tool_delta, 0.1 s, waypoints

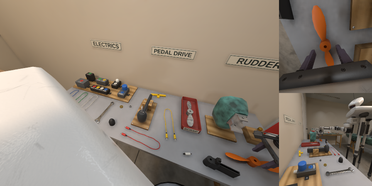R 563 533 167, 0 100 -1, 28 1 96, 62. Base. Camera 602, 0 64 77, 100 0 0

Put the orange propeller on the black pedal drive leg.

R499500504500500499500 B500500500
